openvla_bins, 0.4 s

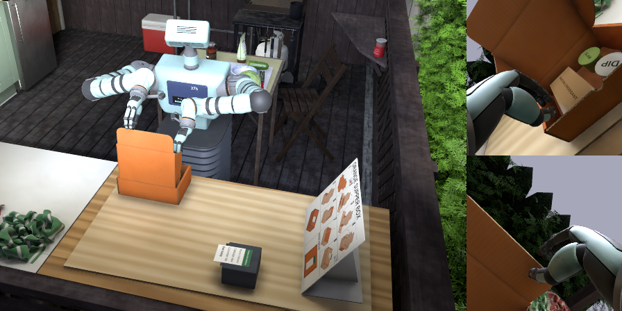R -363 -105 1801, -16 98 8, -18 5 -98, 26, tips 13 20 105, 17 59 105, 4 59 105. L -217 0 2004, -9 92 38, 22 -35 91, 10, tips 13 -31 103, 18 -51 104, 3 -55 104. Base. Camera 1263, 4 -83 -56

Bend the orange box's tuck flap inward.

128 137 135 128 128 128 82 128 128 128 128 128 128 128 128 128 128 132 131 128 128 128 60 127 142 133 128 119 131 128 125 130 128 128 128
